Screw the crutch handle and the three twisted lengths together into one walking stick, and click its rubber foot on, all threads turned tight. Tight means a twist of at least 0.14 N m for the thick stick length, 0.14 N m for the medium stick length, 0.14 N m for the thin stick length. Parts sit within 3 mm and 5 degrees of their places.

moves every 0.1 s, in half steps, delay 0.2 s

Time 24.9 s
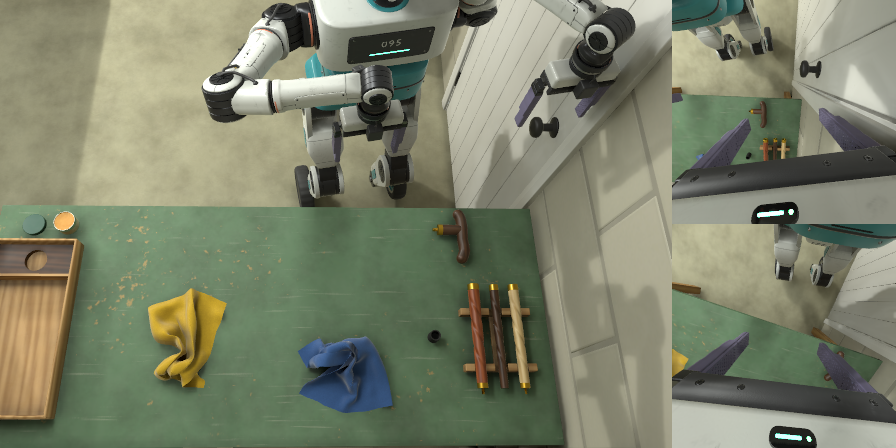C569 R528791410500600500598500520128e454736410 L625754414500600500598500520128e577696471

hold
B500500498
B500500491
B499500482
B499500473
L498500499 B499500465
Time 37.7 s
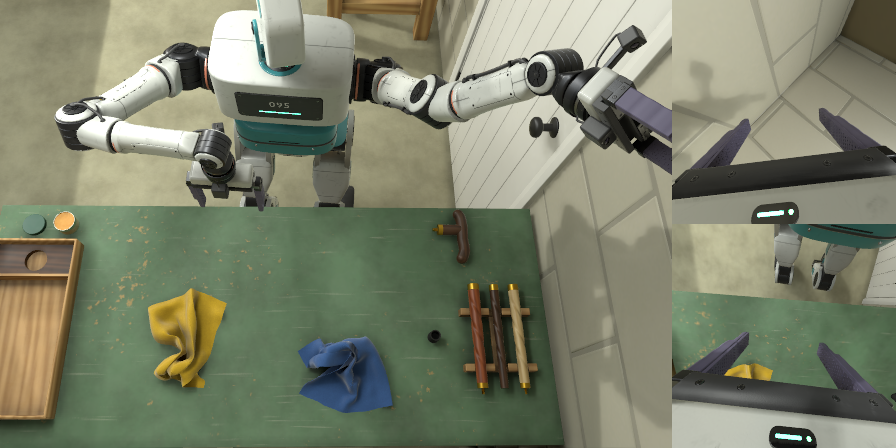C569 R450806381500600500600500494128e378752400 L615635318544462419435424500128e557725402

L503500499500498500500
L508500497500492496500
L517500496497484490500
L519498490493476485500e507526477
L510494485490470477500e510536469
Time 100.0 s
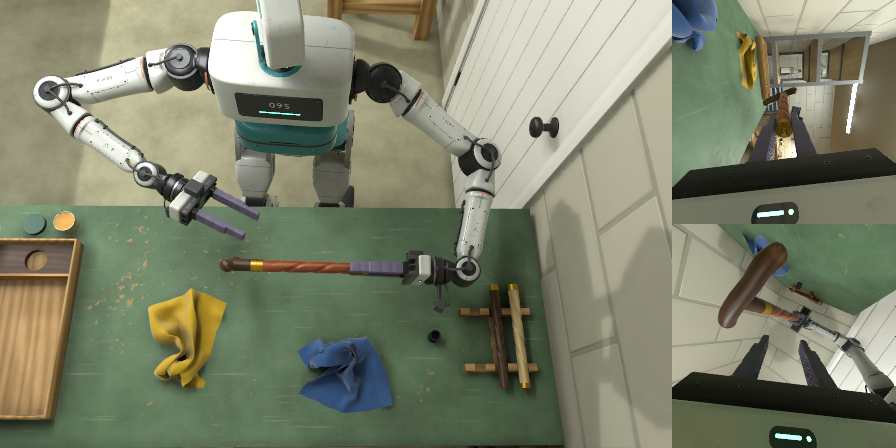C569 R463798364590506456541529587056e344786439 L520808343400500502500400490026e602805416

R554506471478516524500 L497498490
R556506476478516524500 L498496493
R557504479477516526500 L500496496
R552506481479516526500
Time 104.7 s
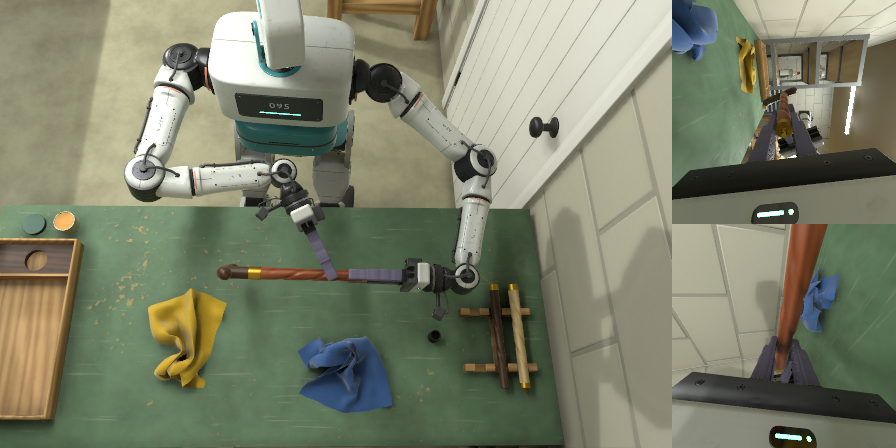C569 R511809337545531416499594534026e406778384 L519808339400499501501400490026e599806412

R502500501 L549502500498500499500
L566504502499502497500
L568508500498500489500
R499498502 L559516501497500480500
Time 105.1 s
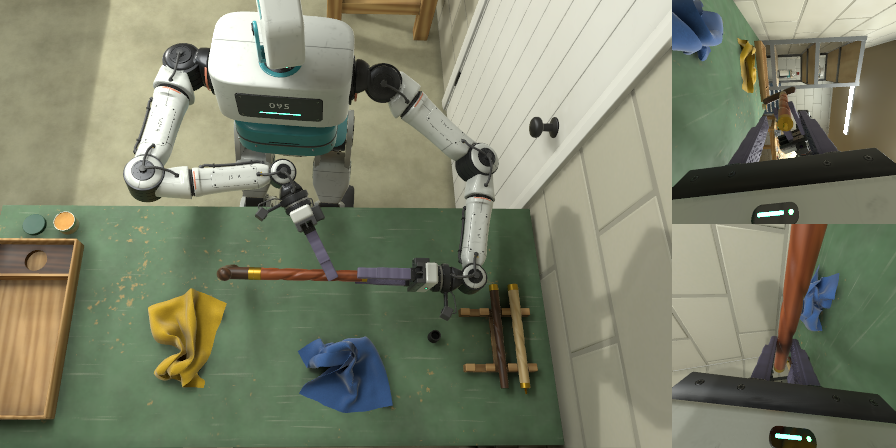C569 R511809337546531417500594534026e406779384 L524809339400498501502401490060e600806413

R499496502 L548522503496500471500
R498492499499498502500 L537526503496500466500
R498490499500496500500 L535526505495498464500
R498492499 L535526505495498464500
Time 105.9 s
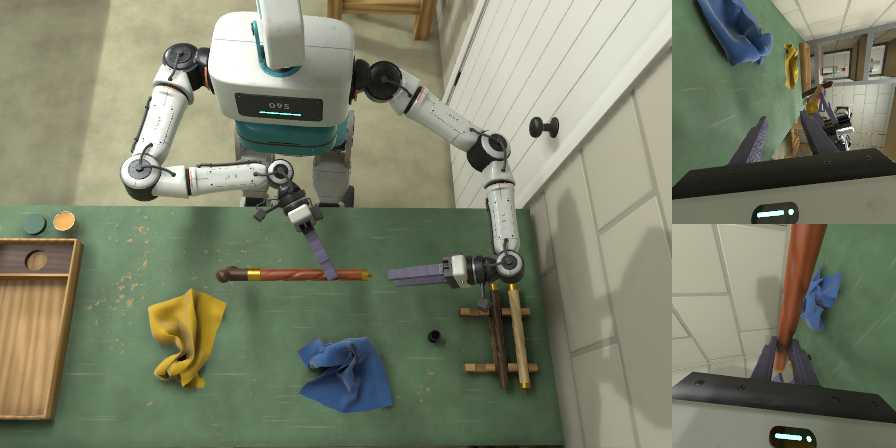C569 R511807337548530418500594535026e404778384 L547818340408539499461408496060e605795416

L555526502496498464500
R500500500499500504500 L555526502496498464500
L558524501495500464500
L559522501495500464500
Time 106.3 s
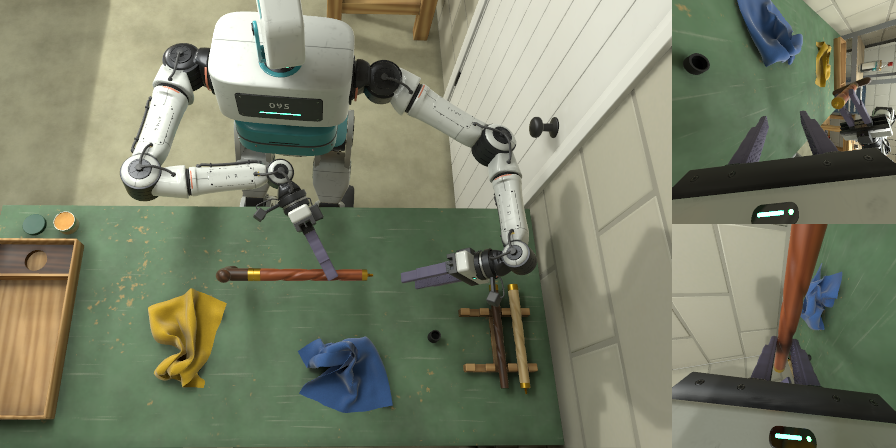C569 R511807337548530418500594535026e404778384 L557823340420560496440420498060e607791418

L562522500494498466500
R499498502 L564520501494498466500
L566518500495500464500
L568516500496500464500
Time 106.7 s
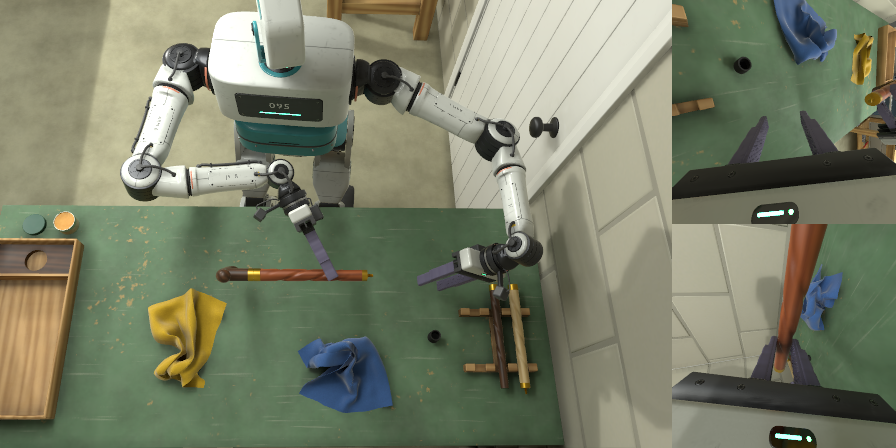C569 R511807337548530417500594534026e404778384 L570828340439579493421439500060e608788420

L571516499496498464500
L571516499495498464497
L571512499495498464500
L571510499495498464500
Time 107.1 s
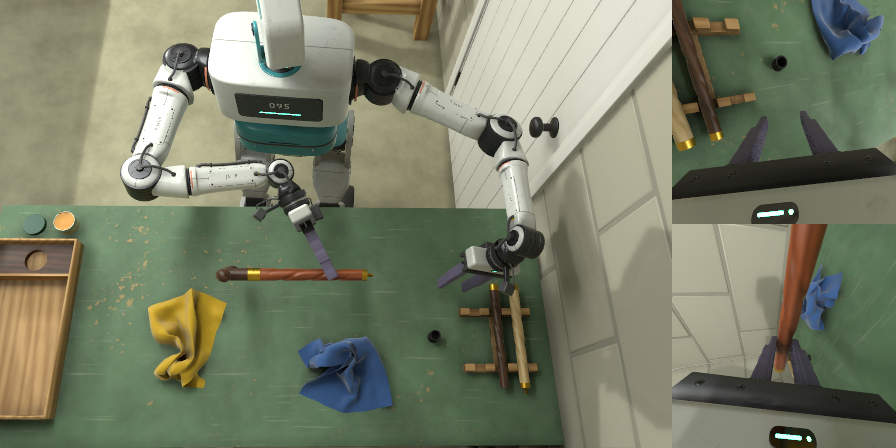C569 R511807337548530417500594534026e404778384 L585832340462592489407462501060e609786421

L573506500495498464500
L575504501495498464500
L573504500495500464489
L573502500495500464485
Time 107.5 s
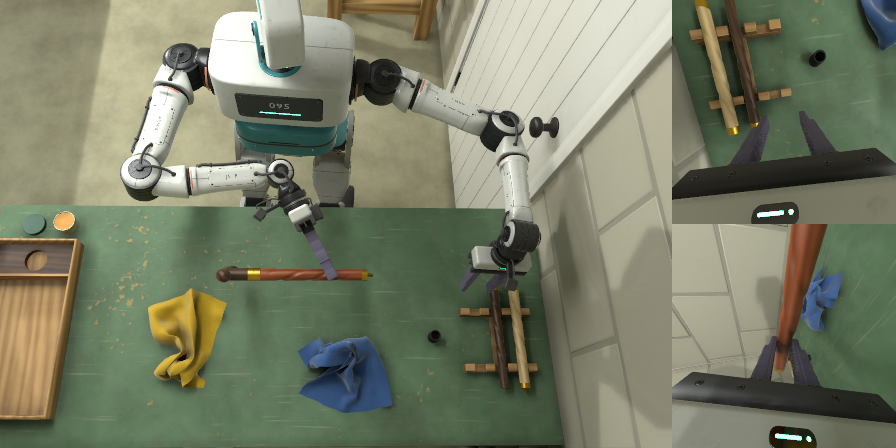C569 R511807337548530417500594534026e404778384 L603835340493599485400493501057e610784424

L568500500496498466500
L559500501496498471500
L545502500497498480500
L528500500497500486500
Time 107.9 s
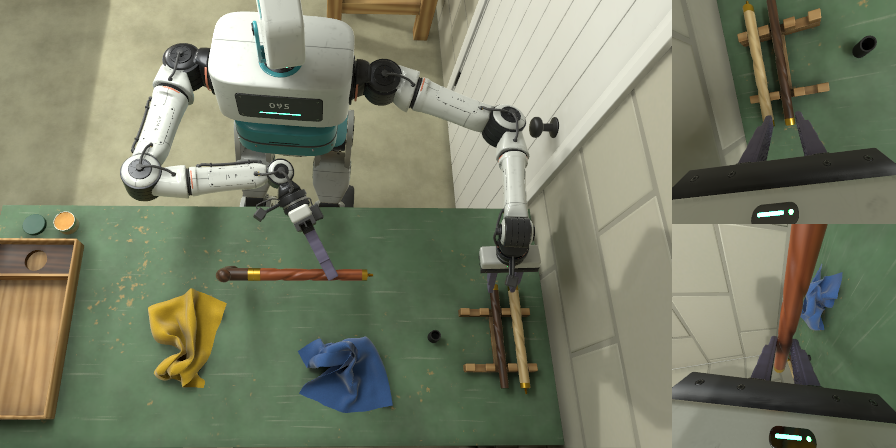C569 R511807337548530417500594534026e404778384 L619835340519596481402519500042e612784427

L513500501
hold
hold
L503510497
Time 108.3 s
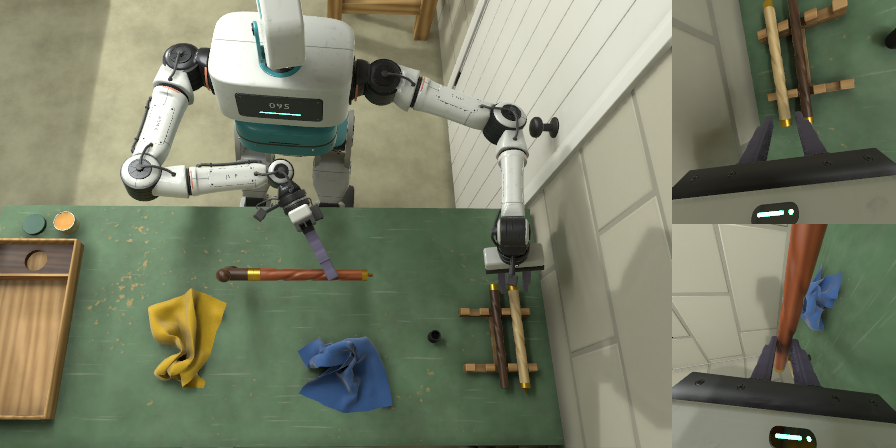C569 R511807337548530417500594534026e404778384 L626836340530593479405530499042e612784428

L507522494
L511536494
L514544492
L514544490e498500493
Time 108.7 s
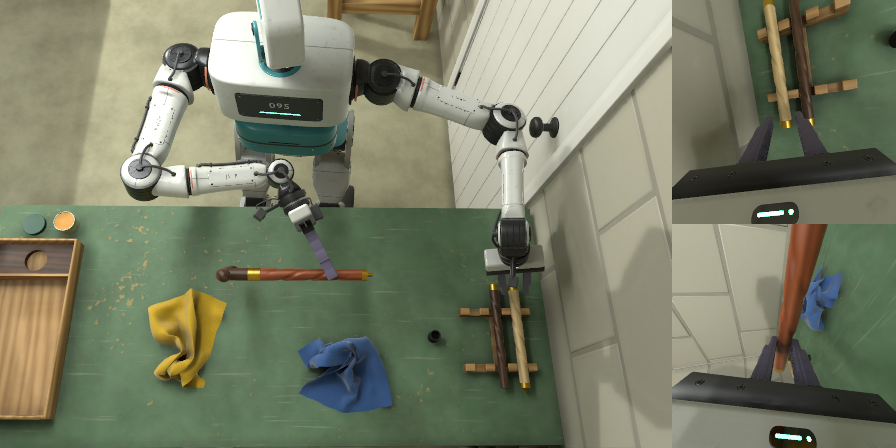C569 R511807337548530417500594534026e404778384 L626838340530593479405530499042e612785428

L512540492e497502490
L509526493500498500500
L508518497
L503508499
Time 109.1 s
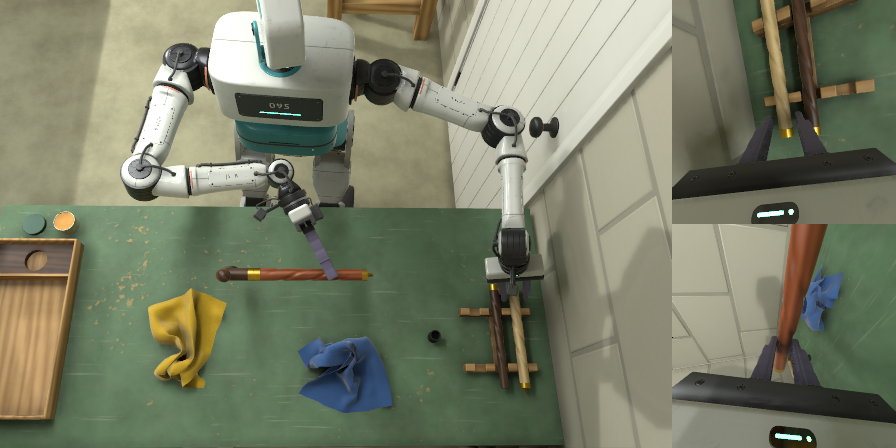C569 R511807337548530417500594534026e404778384 L629846338530593480405530499042e611786427

L500504500
hold
L500500500500500500460
L500500500500500500460
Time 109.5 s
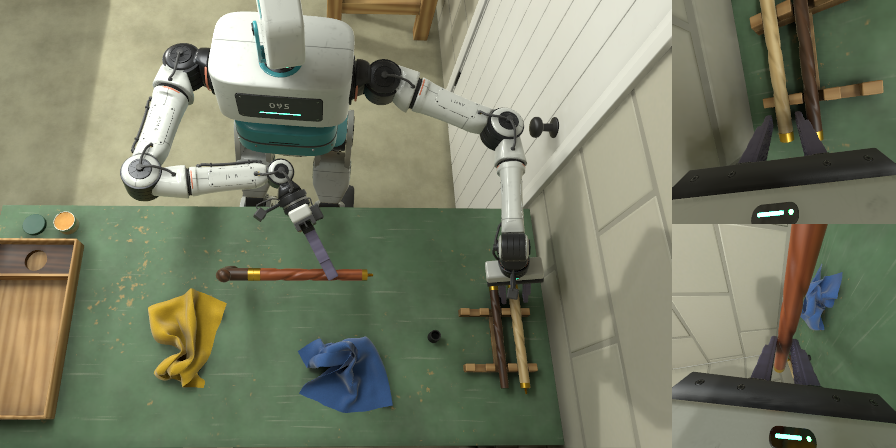C569 R511807337548530417500594534026e404778384 L630850337530593480405530499042e611786426

L500500500500500500460
hold
L500500500500500500475
hold
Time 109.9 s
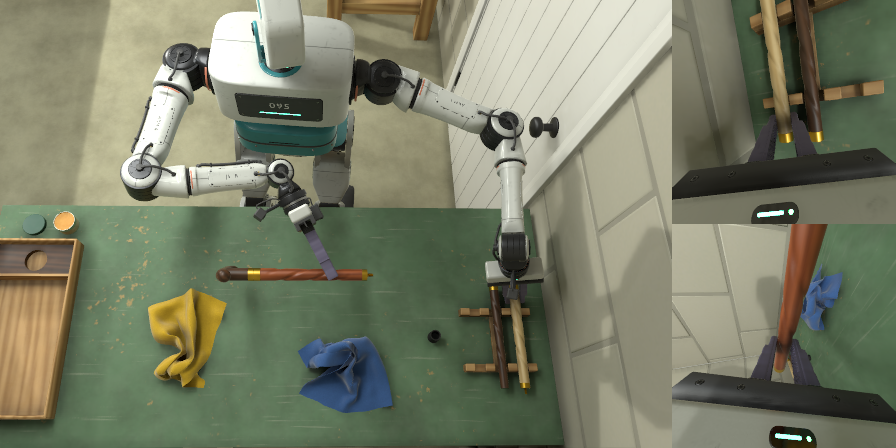C569 R511807337548530417500594534026e404778384 L630850337530593480405530499025e611786426

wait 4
L502494507
L501488515
L500476528498500499500
L498464538
L498452540
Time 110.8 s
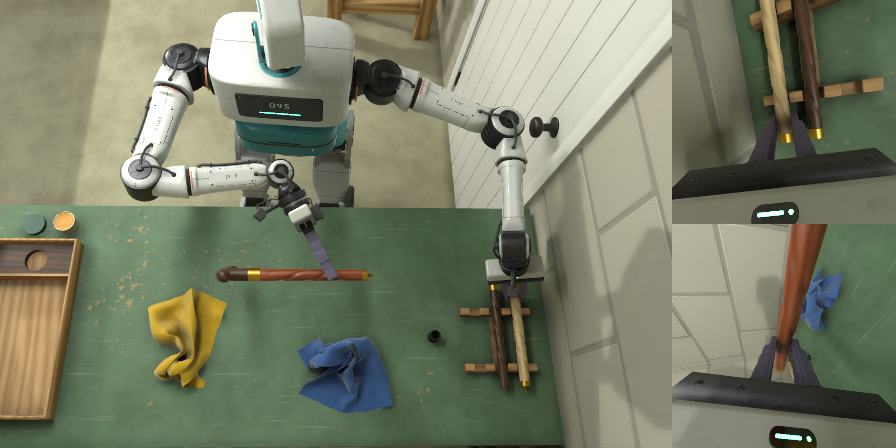C569 R511807337548530417500594534026e404778384 L630849339530593480405530499025e612786427

L495444536499498502500
L484444526499490504500
L469446514496482505500
L454452502493476506500
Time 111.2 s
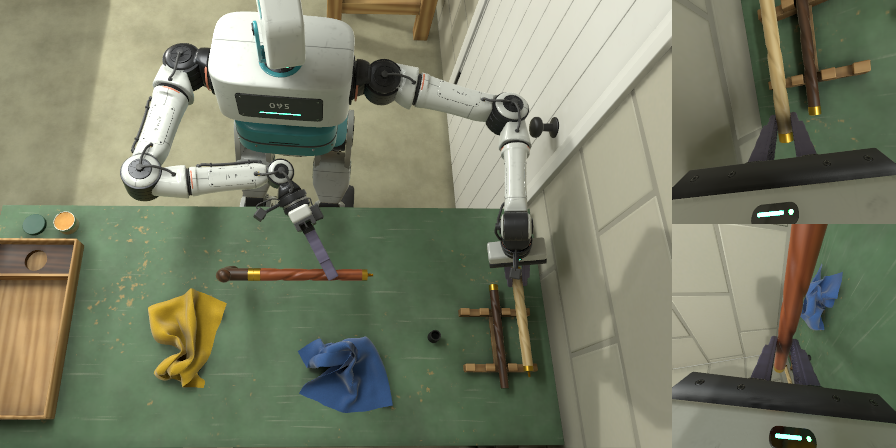C569 R511807337548530417500594534026e404778384 L630839347530593480405530498025e614783435

L444458496491470507500
L439462492491468507500
L437464491493466508500
L435464490492466510500
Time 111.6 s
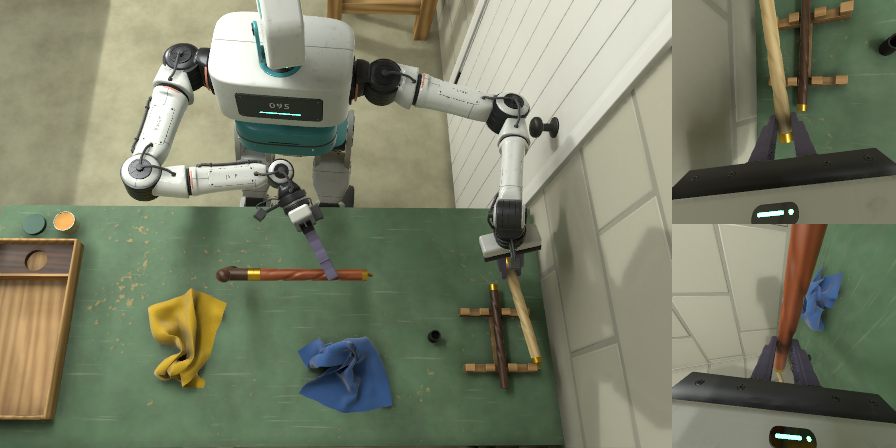C569 R511807337548530417500594534026e404778384 L620829348529594481406526479025e614782433

L435464490490466509500
L439468492490466509500
L442474491490468509500
L443480491491468507500e487492467
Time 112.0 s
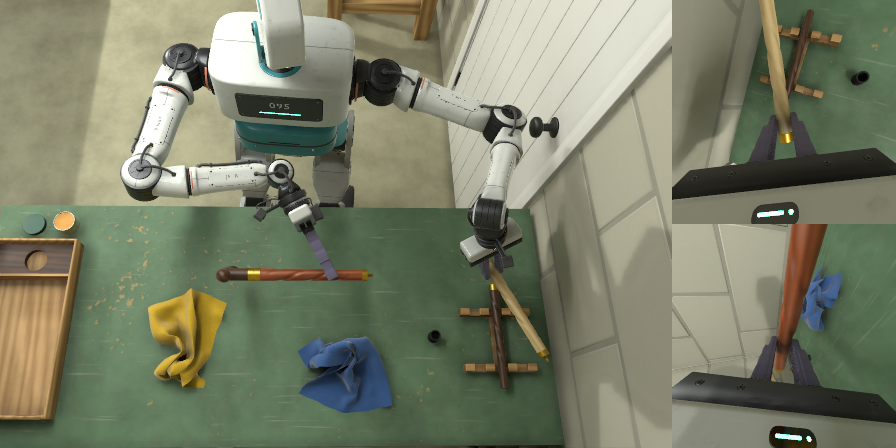C569 R511807337548530417500594534026e404778384 L606821346528594483413518454025e611782425

L445484492491466507500
L445486492490466509500
L447490493490466509500
Re502494501 L447488493491466507500e485486473
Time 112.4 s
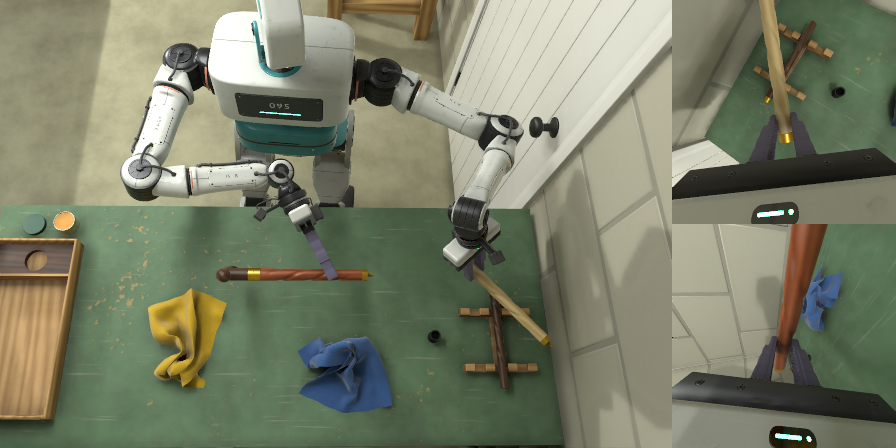C569 R511807337548530417500594534026e404778384 L595817345527595484425510435025e607781417

L445488492493468508500e482476474
L445486492490468509500e482478474
L447488493490466509500e484482479
L447488493490466509500e483478478
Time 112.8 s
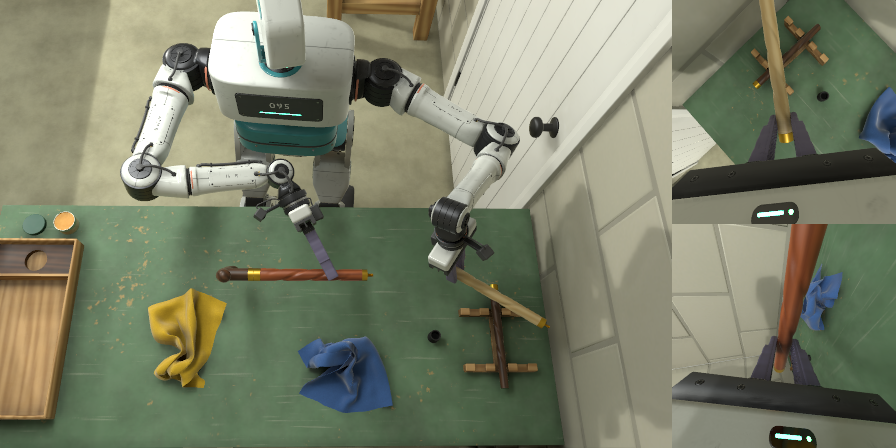C569 R511807337548530417500594534026e404778384 L583814343525595484445501417025e604778411

L448488491491466507500e481476478
L448488491491468507500e479474477
L447488493491468507500e480476480
L447488493493470508500e478476479
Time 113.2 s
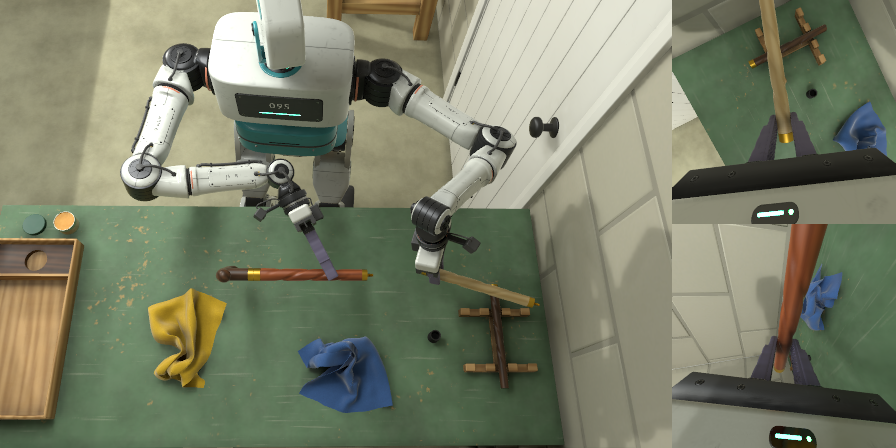C569 R511807337548530417500594534026e404778384 L570812341523596484472491405025e599774406

L446490495493474508500e477474481
L446492496494482504500e474472479
L448494497497490501500e473470481
L451496499497494501500e476472484
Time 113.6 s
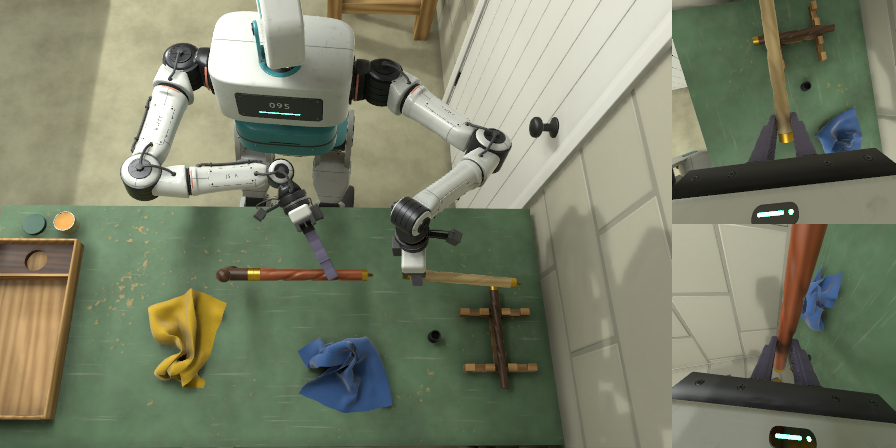C569 R511807337548530417500594534026e404777384 L558809339520596484495484401025e595768401

L455498500e477474487
L468498501e482478491
L480498501e489484496
L491500501
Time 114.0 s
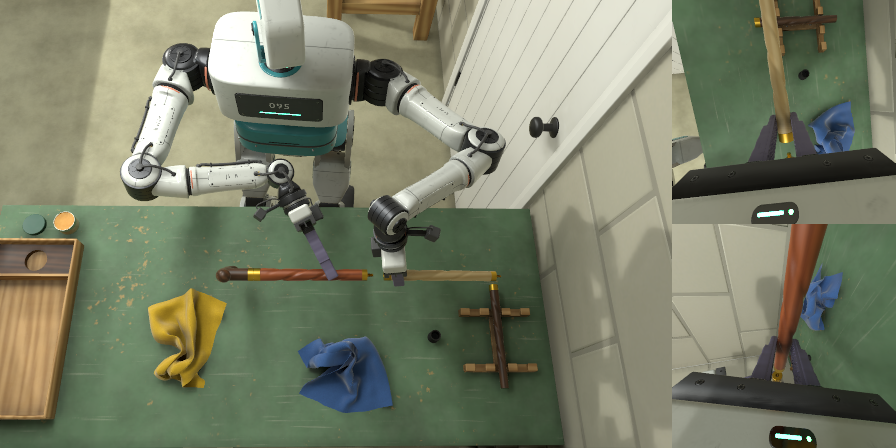C569 R511807337548530417500594534026e404777384 L547809339520596483501482402025e589762397

hold
hold
L500498500501500498500
hold
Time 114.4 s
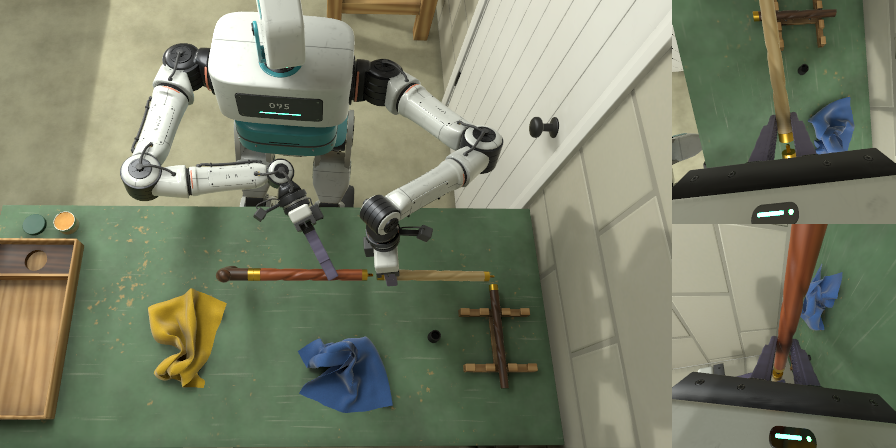C569 R511807337548530417500594534026e404777384 L545809339520596483501482402025e588760397

hold
L497498501
L494498500501500498500e494488500
L489500500e490482498
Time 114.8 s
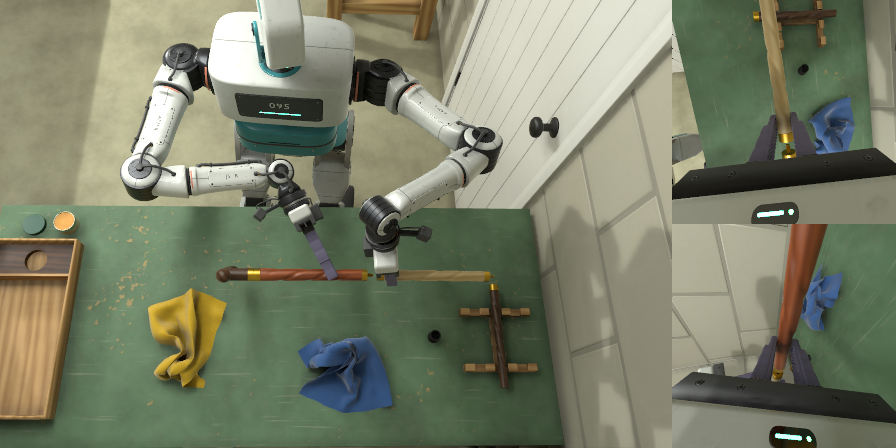C569 R511807337548530417500594534026e404777384 L544809339520596483501483402025e587760397

L485498499500500496500e487484495
L483498500499500497500e488490493
L485500501498500499500e493494497
L489500500492500499500
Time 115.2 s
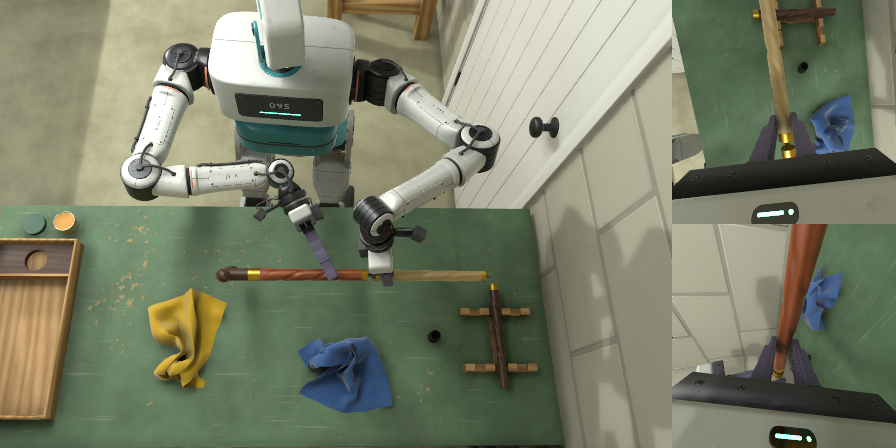C569 R511807337548530417500594534026e404777384 L542809338522596483501483401025e585758396

L492498499483500500500
L496496499475500499500
L496496499470502499500
L499498497468502501500
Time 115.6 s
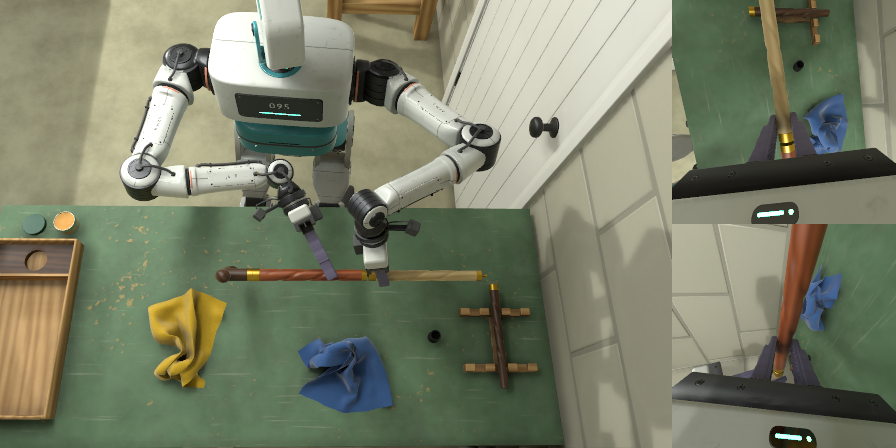C569 R510807337548530417500594534026e404777384 L540809338522595477501476403025e586757397

L499498497468502501500
L499496497468502501500
L498496499470502499500
L498498499477502500500
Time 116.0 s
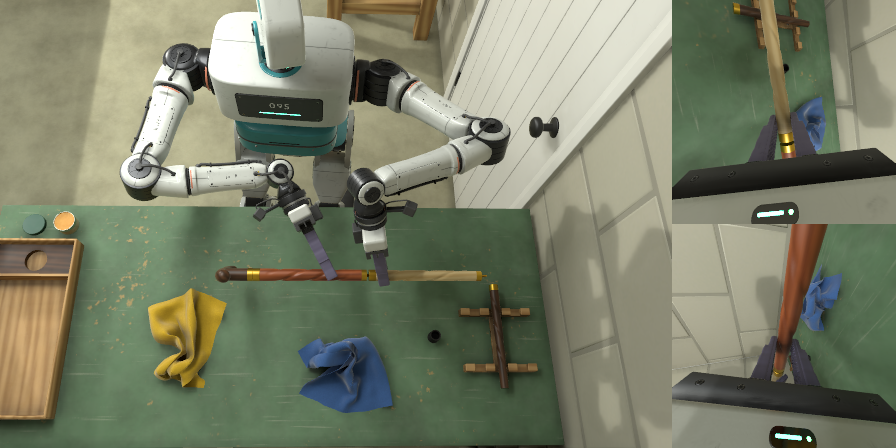C569 R510807337547530417499594534026e404777384 L540809337522584451501450413025e592759401

L498498499483502500500
L504498500
L512498502
R502500501499498502500
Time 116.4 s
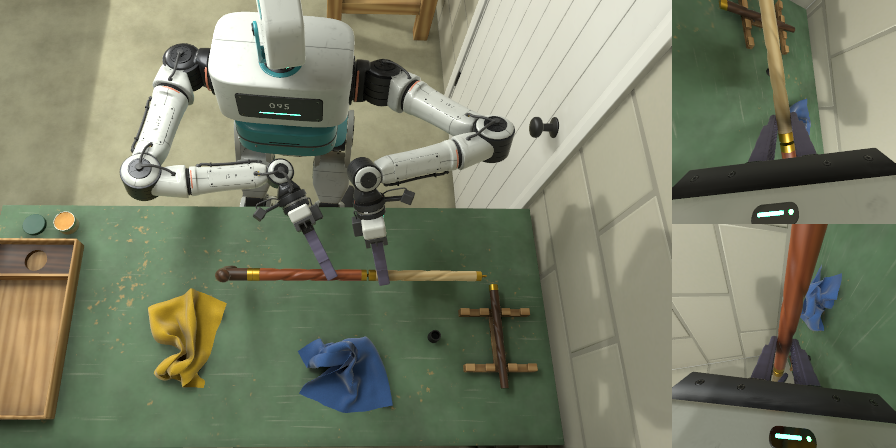C569 R510807337547530417500594534026e404777384 L540808337522575438500436423025e595761404

L508500501500500500500
L504500500
hold
L504500500500500500510
hold
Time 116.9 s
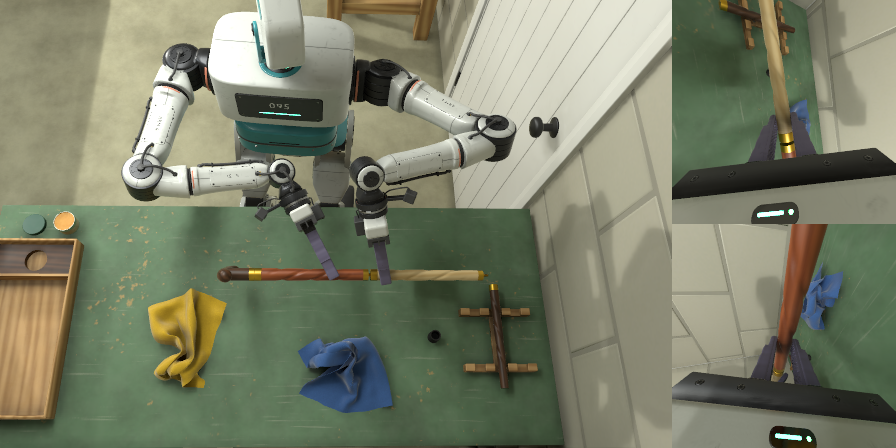C569 R511807337548530417499594534026e405777384 L541808337522575438501436423025e597762405

hold
hold
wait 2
L500500500500500500536
R500496500 L497500501
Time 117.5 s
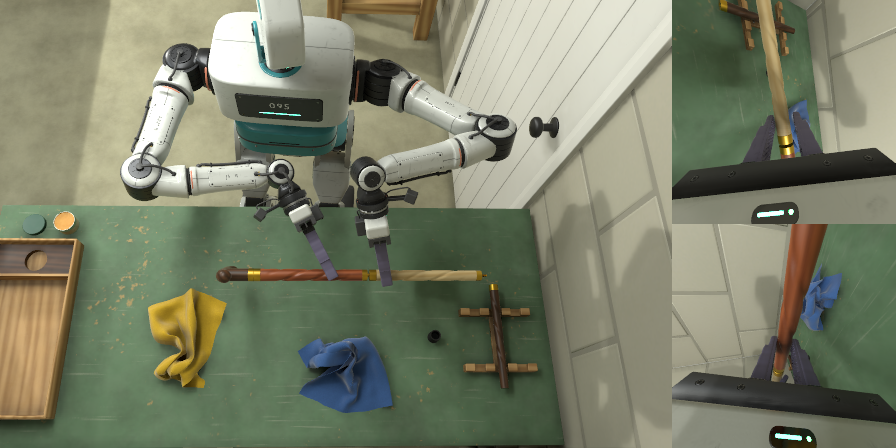C569 R511807337548531418498594534026e404777384 L541808337522575438501436423035e597762406

hold
L502502501503502503500
L508502501508506507500
R497498501 L515504501514510514500
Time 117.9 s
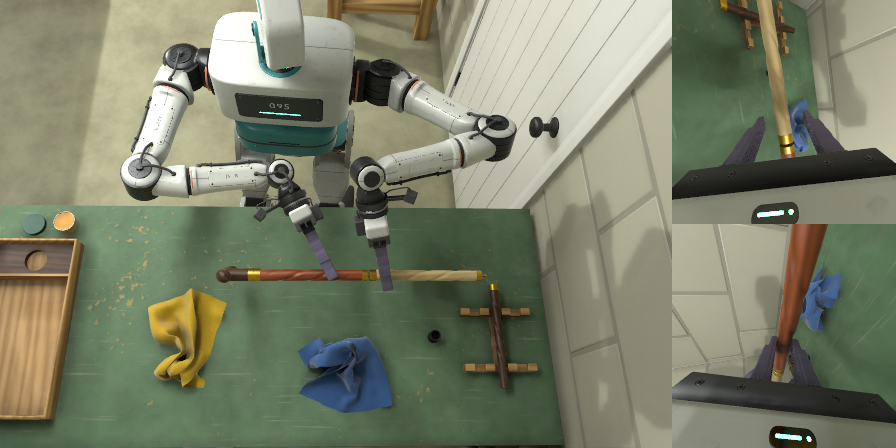C569 R511807337548531418499594534026e404777384 L541808337522575438501436423071e597762405

R496498500 L519504501518512520500
R491498501 L521502502519514522500
R487498501 L518502503521514523500
R483498500 L514500503522514526500
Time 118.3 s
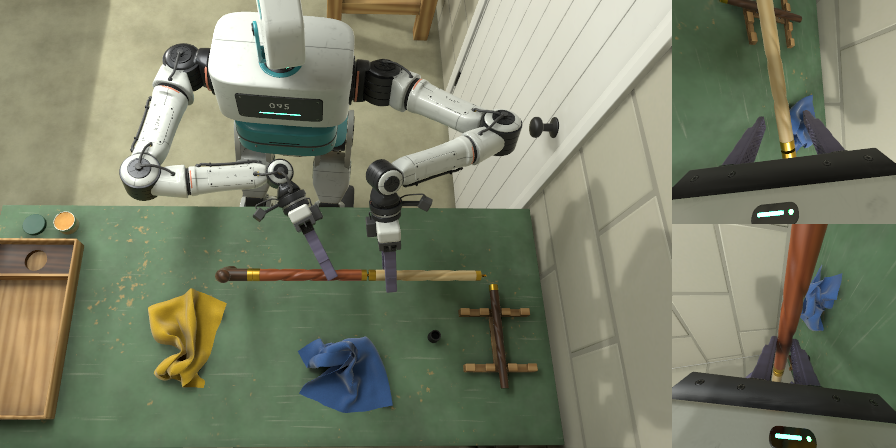C569 R510807337548531418499594534026e404777384 L544809337510582444501444417071e602765411

R480498501 L510500502522514526500
R476498502499500497500 L506500502520512525500
R472498500 L501502503520510527500
R470498499 L497500503522508527500
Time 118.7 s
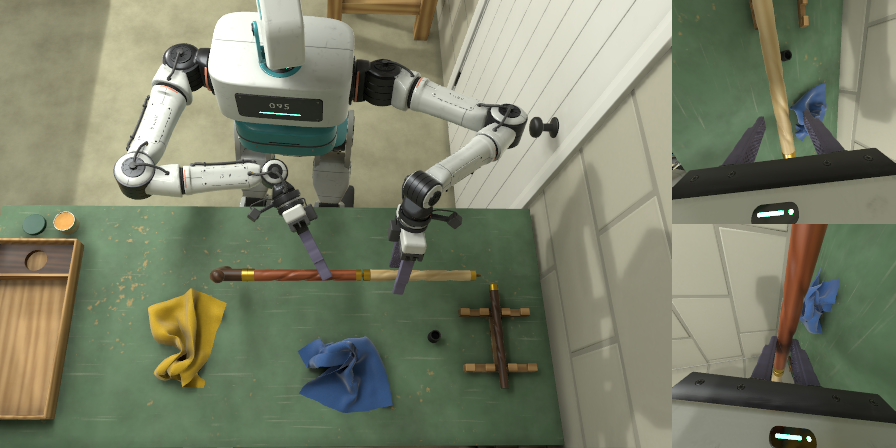C569 R507807337548531418499594534026e400777385 L547810338488591459501459409071e606768417

R468496499 L495500502522508527500
R466498500 L492498503522506527500
R463498501 L490498505522506527500
R461498500 L486498503522504527500
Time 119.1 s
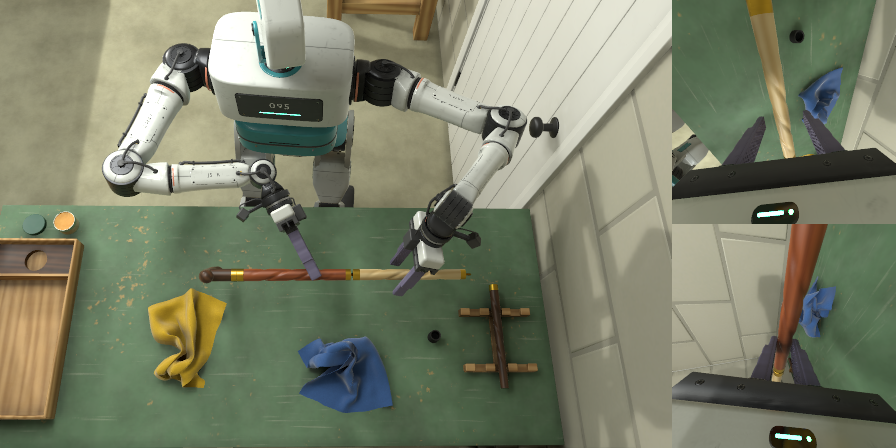C569 R501807337548530418500594534026e393778387 L547810338469591474501473404071e606770416

R460498500 L486500503522502527500
R460498500 L484498502522502527500
R460498500e460492521 L484498502522502527500
R460498500e462490522 L482498502522500527500
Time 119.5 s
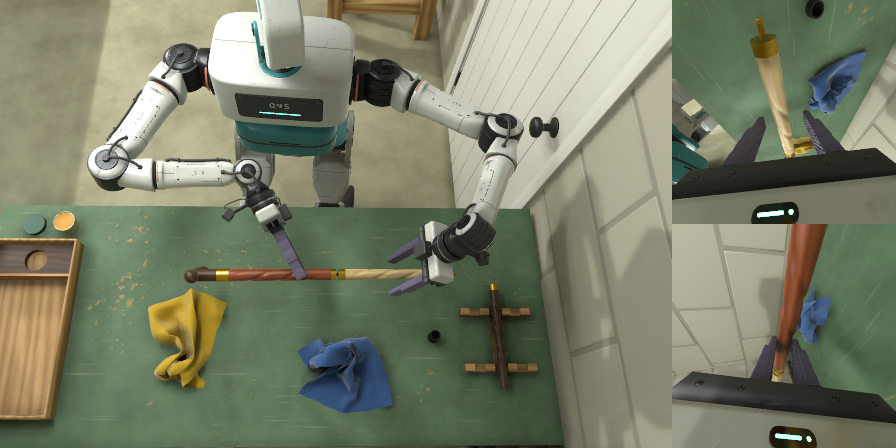C569 R492807337548530418500594534026e384778391 L544809339447585492502492400071e604772413

R459498501 L482498502521498529500
R459498501 L482496502521496529500
R460500500 L482498502522496527500
R460498500 L482498502522496527500
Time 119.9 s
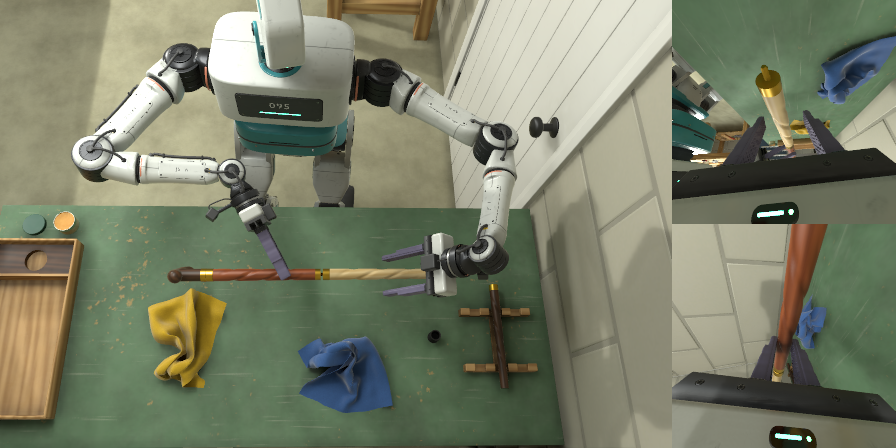C569 R483807337548530418500594534026e376777396 L540809339430571505501509400071e601775408

R460496500 L482498502522494527500
R460496500 L483496500522492527500
R463498501 L485496501522490527500
R466498500 L485496501522490526500
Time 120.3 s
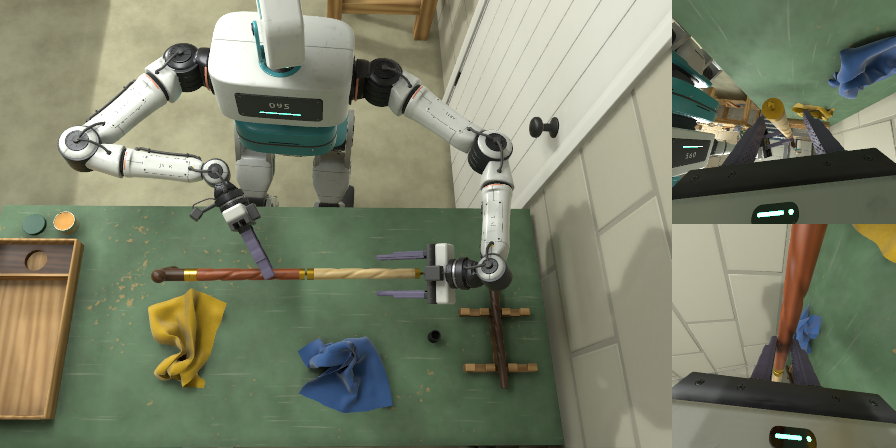C569 R474807337548530418500594534026e367778402 L536808339416553513501526403071e599779405

R468498499 L487496499522490526500
R468498499500502500500 L487496499522488527500
R471498502 L490496498522486526500
R476498502 L494496500521486523500
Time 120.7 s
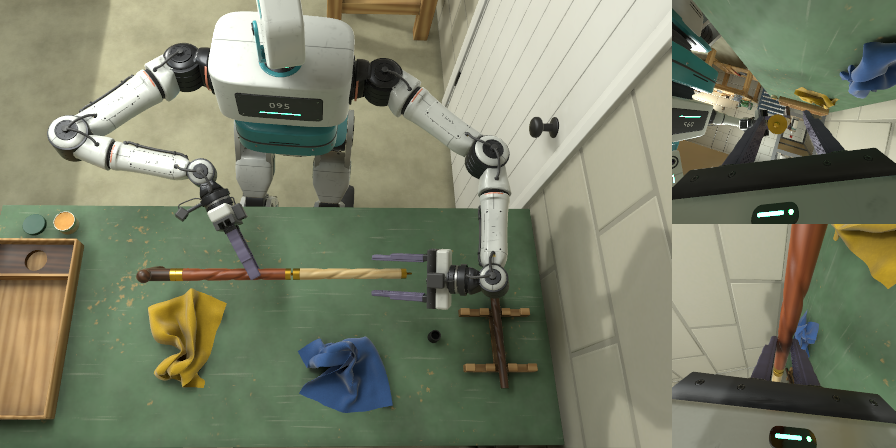C569 R466807337548530418500594534026e361778409 L533807339406532514501542409071e599785405

R478498500e487490518 L494498500521484523500
R481498499e487490517 L496498499519484522500
R487496501e488498515 L498496499518486520500
R491498501 L498496499513490516500e510504514
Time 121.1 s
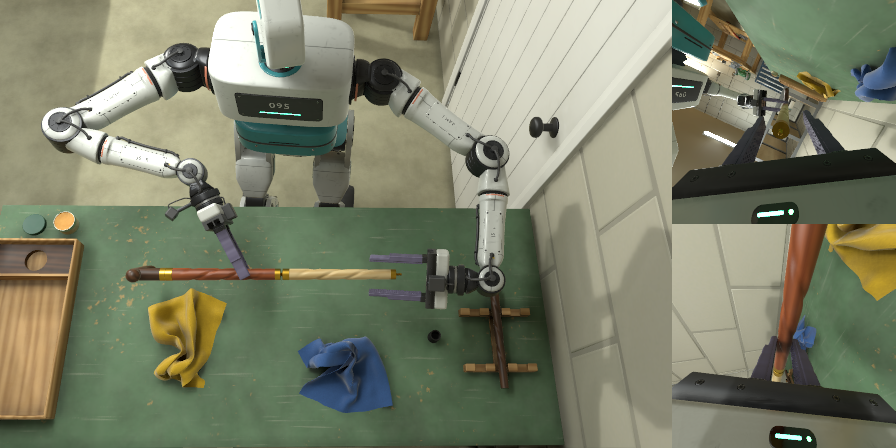C569 R460807337548530418500594534026e356777413 L531807339401512507502557418071e602790409

R494498500 L500500500507494509500
L500498500503498503500
hold
hold
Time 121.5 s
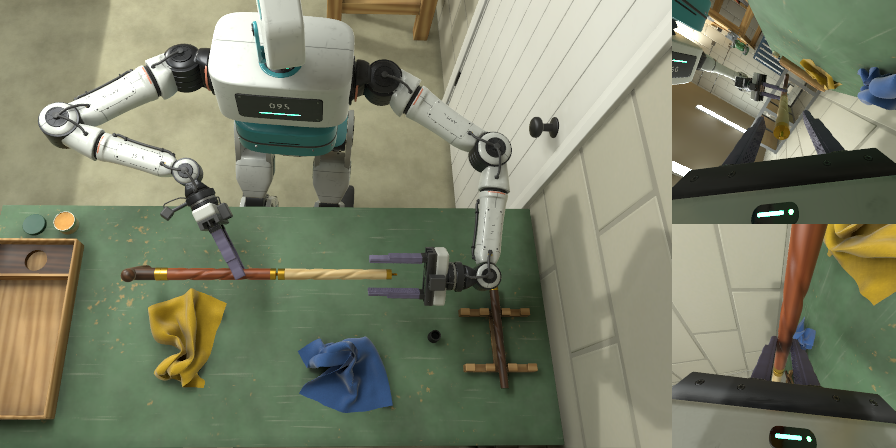C569 R458807337548530417500594534026e355776416 L531806339400500500501565424071e604791412

hold
L499498502500500500466
L497496501500500500460
L499498502498500499460
L499500502492500499460
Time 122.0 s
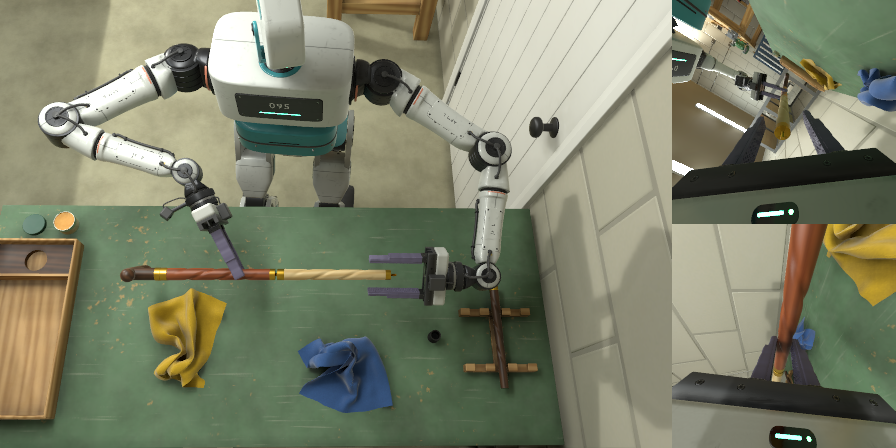C569 R458807336548530417500594534026e355777416 L531806339400500500500566425071e604791412

L500500500453500499476
L500500500413500499500
L502500501396500499500
L502500501393500500500
